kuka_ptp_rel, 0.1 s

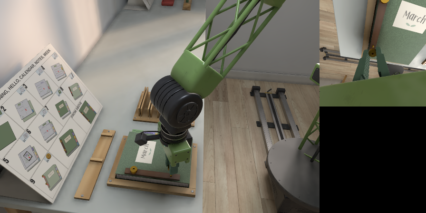R joints -10 50 89 0 41 -169, 943 156 72, 0 0 -100, -1 -100 0, 19. Torso joints 634. Base. Camera 1116 551 659, -25 -72 -64, -95 32 1

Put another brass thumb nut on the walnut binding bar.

PTP_REL {A1 0.00, A2 0.34, A3 0.20, A4 0.00, A5 -0.58, A6 0.00}
GRIP(0.0)
